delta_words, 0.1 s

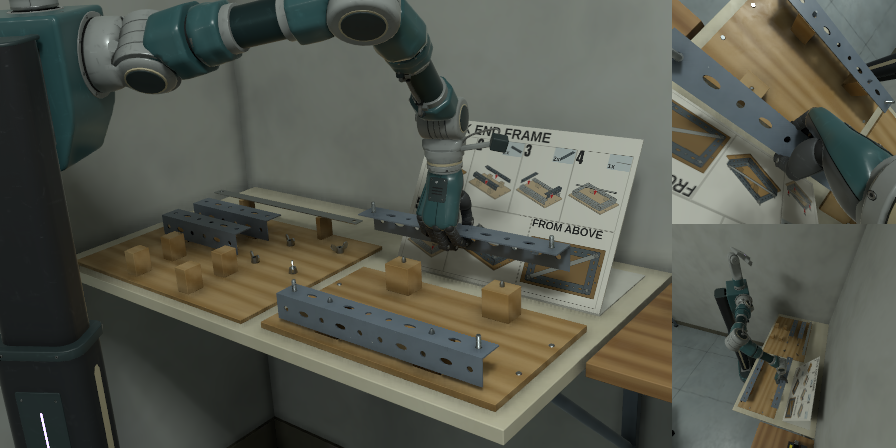R 186 531 1352, 38 79 48, -49 61 -63, 6, tips 15 34 123, 20 54 124, 3 55 124, -12 51 121, -27 60 109. Base. Camera 633, -3 34 94, 100 7 0

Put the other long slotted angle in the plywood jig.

R right 5 down 29 near 2 cw 1 close 6t501528488i500488496m502492496r500498499l501498500 B500500500
